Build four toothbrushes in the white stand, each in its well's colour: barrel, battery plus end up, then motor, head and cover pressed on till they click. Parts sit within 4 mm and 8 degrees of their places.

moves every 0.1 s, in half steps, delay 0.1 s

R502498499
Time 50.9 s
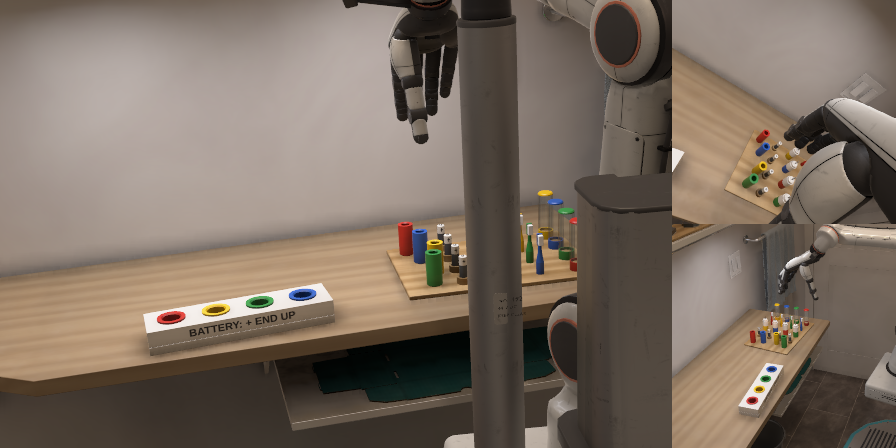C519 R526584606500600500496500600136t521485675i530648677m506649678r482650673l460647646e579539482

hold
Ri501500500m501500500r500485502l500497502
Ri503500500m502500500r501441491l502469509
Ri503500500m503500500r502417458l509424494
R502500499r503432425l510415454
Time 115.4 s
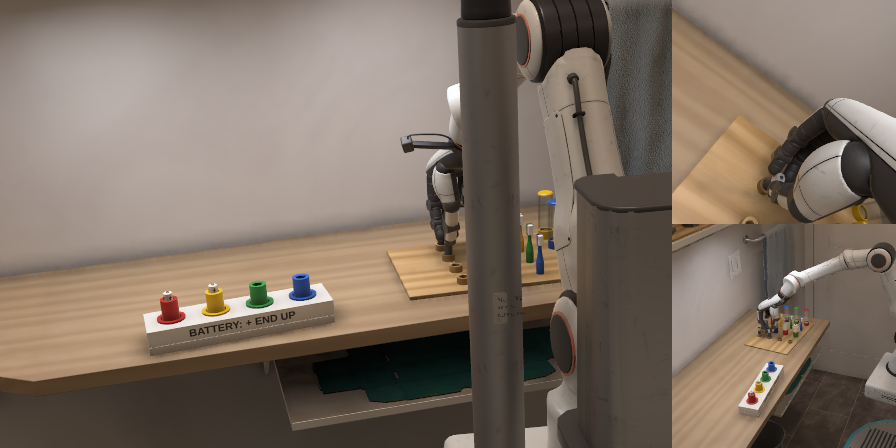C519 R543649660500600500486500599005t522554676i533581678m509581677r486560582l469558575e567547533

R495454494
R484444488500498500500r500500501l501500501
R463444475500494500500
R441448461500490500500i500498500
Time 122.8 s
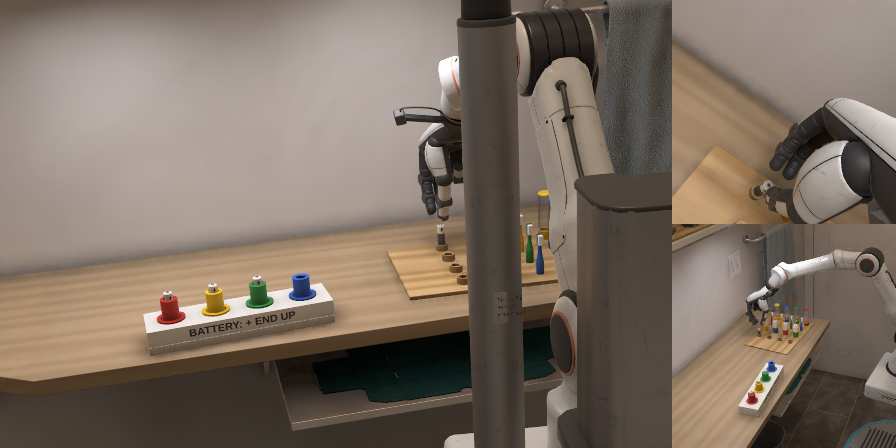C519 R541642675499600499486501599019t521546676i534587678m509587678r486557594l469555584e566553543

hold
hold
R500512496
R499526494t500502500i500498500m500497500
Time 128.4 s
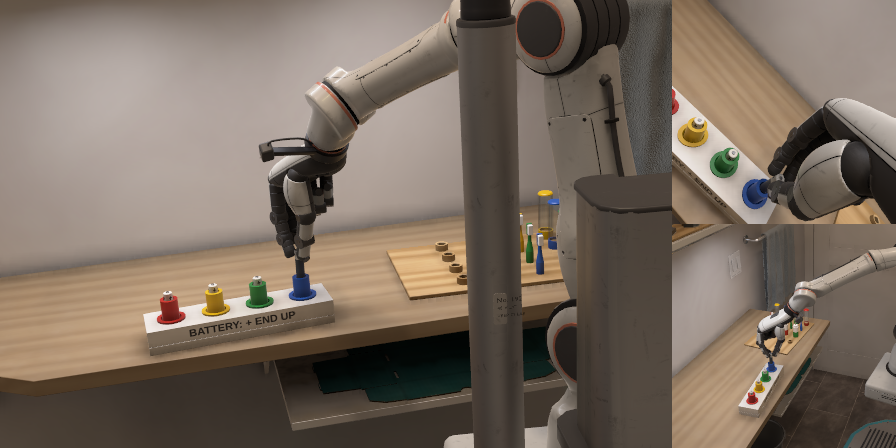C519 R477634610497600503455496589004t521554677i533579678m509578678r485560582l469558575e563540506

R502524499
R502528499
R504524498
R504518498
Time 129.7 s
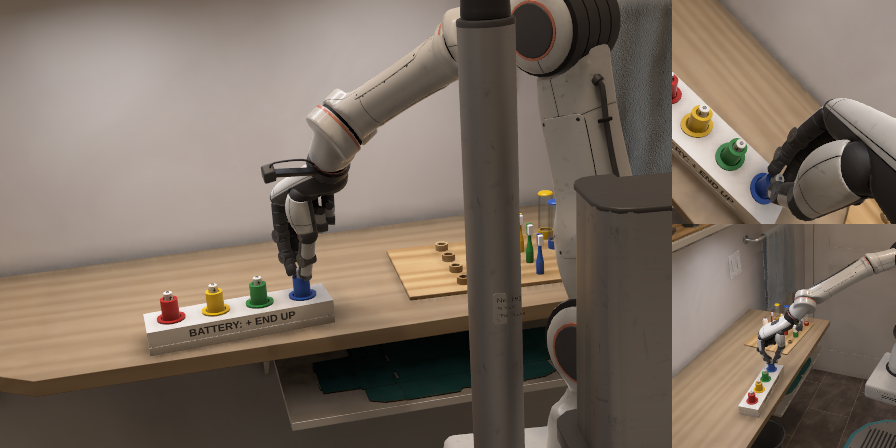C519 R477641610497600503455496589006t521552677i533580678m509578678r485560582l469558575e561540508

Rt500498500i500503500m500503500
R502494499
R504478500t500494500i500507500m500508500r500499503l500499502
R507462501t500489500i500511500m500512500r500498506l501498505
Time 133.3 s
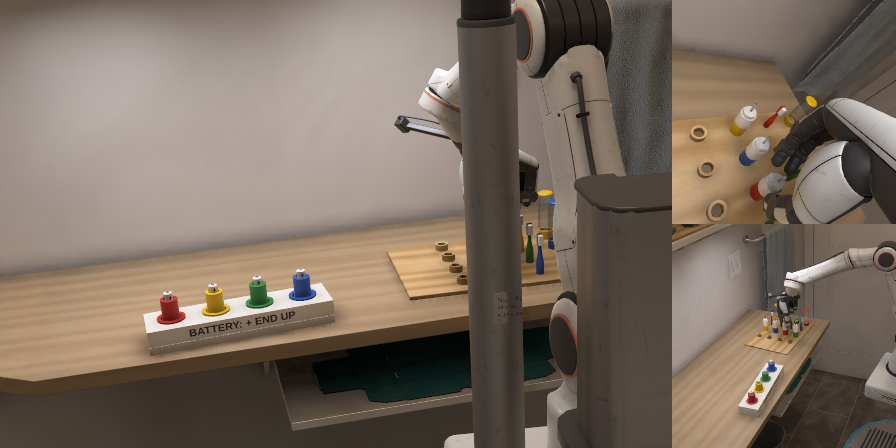C519 R561645648500600499567500574035t521538677i533594678m509595678r486557594l469556584e565544526

R501520497t500506500i500495500m500495500
R501510497t500506500i500495500m500495500
Rt500505500i500495500m500495500
Rt500501500i500495500m500495500
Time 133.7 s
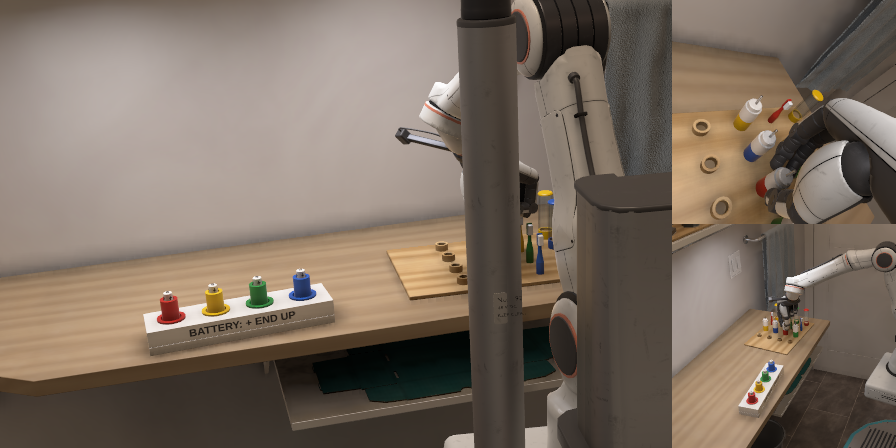C519 R561649648500600500567500574022t521545677i534588678m509588678r486557594l469556584e565545527

Rt500504498i500499499m500499499
Rt501509497i499498498m500498498r500500498l501500498
Rt501514496i499496498m500497498r500500496l501501496
Rt501513497i499494499m500494498r500500496
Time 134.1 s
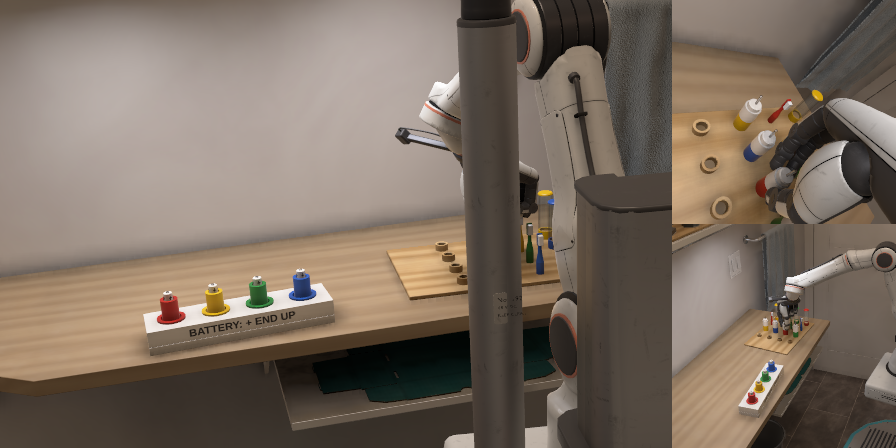C519 R561649648500600500567500574020t521546676i533588678m509588678r486557592l470556582e565545527

Rr500500496l501501496
R502494499i499493498r500500496l501501497
R502480499r500501496l501501497
R499462498r500501496l500501497
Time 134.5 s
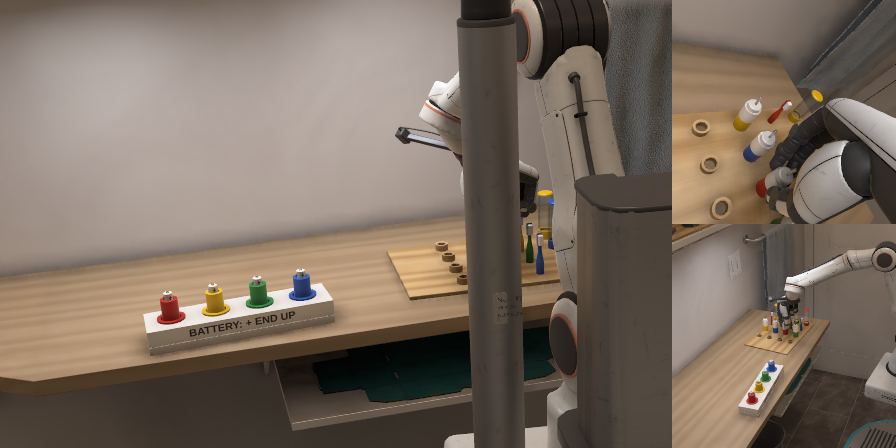C519 R561648648500600500567500574019t521547677i534587678m509587678r486557587l470557578e565545527

R488450492500496500500
R470446487500492500500r500501496l500501497
R444448479500484500500
R425456470498476501500r499501497l500501497
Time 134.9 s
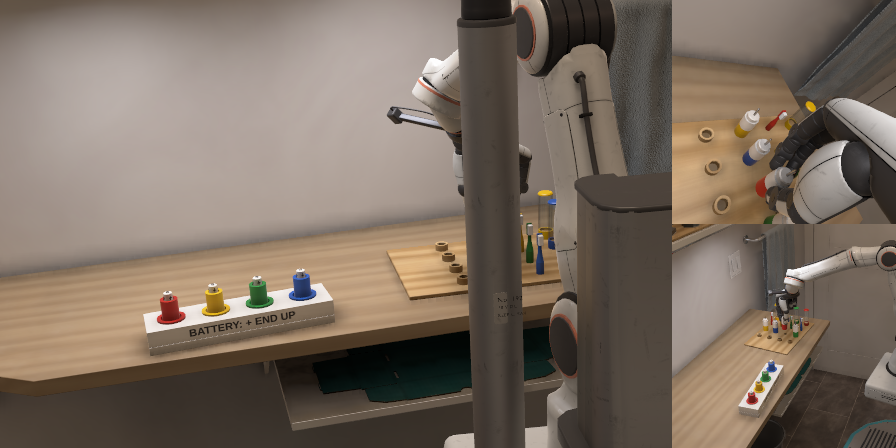C519 R554637646500600500562500578019t521547677i534587678m509587678r486559582l469559574e565543521

R412462465500474500500
R407466463500472500500r499502498
R404472462499472503500
R407474463499472503500
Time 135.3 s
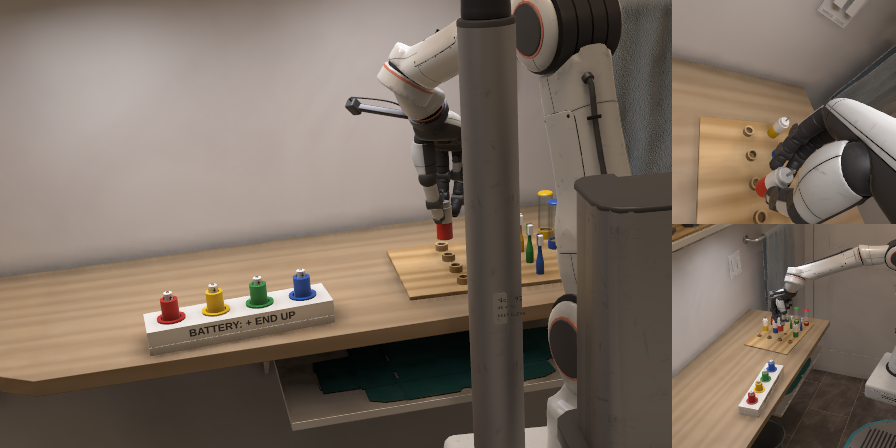C519 R536630639501600500547499588019t521547677i534587678m509587678r485560580l469559573e564541516

R407476463499470503500
R407478463499472503500
R405480464499472503500
R405480464499472503500
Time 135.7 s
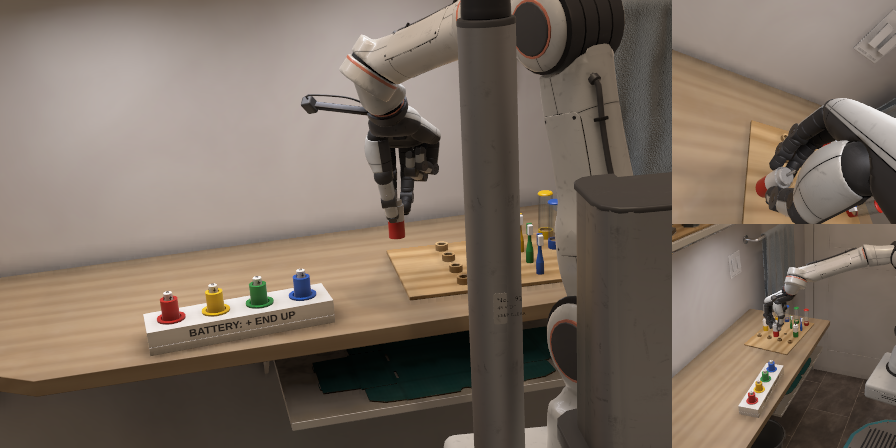C519 R515626631501600500527500596019t521547677i534587678m509587678r485560580l469559572e563540511

R405480464499470503500
R405482464499470503500
R404484462499470503500
R404484462499472503500
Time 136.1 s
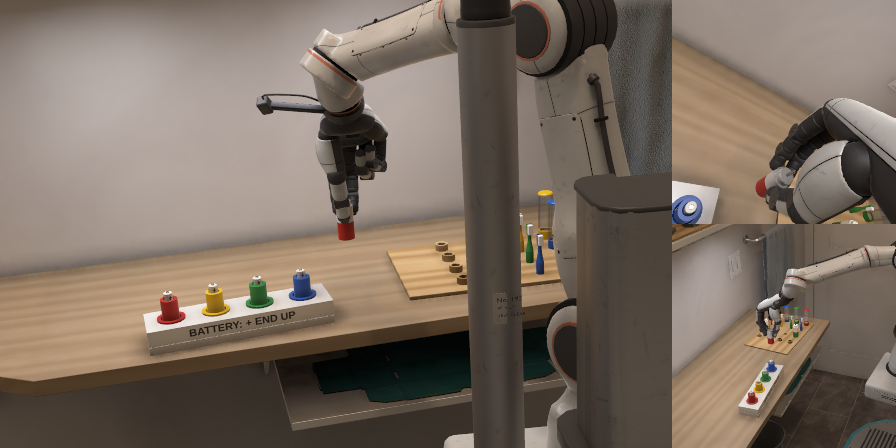C519 R494622623501600500505500600019t521547677i534587678m509587678r485560580l469559572e561540510

R405484464499472503500
R403484465499470503500
R405486464499470503500
R405488464500472504500
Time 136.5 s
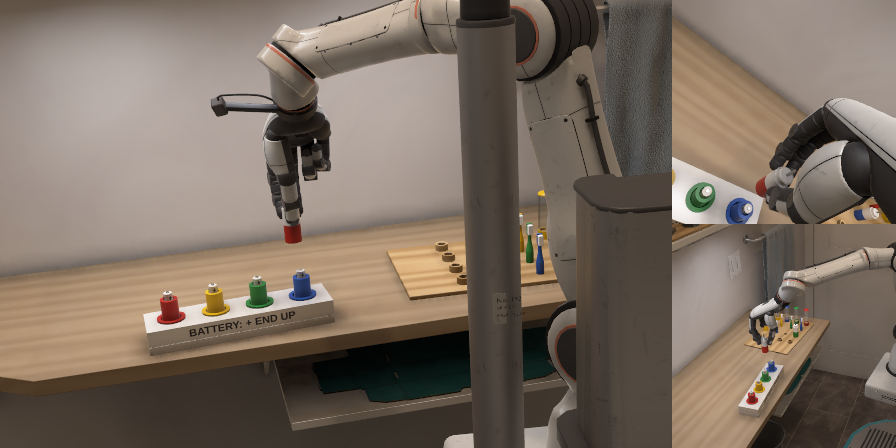C519 R472619615502600500483500599019t521547677i534587678m509587678r485560580l469559572e557541511

R404488462500472504500
R404490462499470503500
R403492465499470503500
R403498465499470503500
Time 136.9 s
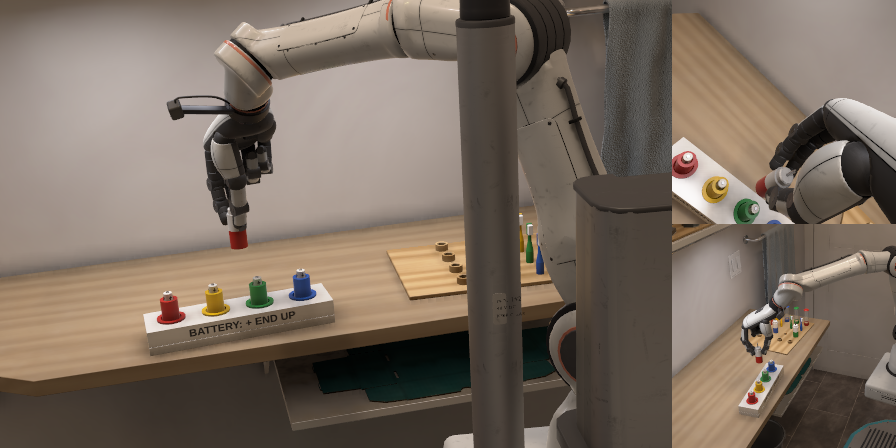C519 R451617607501600500462501593019t521547677i534587678m509587678r485560580l469559572e550543513

R405506464500472504500
R410514466500474504500
R426526472499478503500
R448536482499484503500
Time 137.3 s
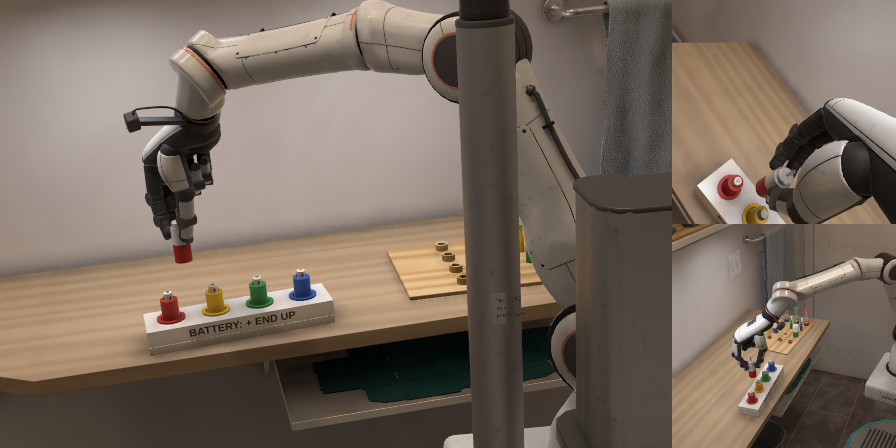C519 R429620598502600500442501582019t521547677i534587678m509587678r485560580l469559572e538548518

R474538492500492504500
R494534496
R502520499
hold
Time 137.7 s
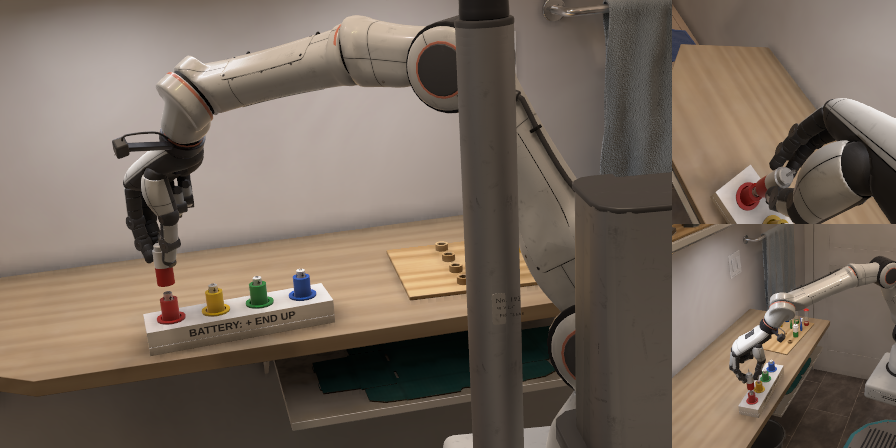C519 R425627597500600500439500580019t521547677i534587678m509587678r485560580l469559572e536550519

hold
hold
hold
R504506498
R505514498
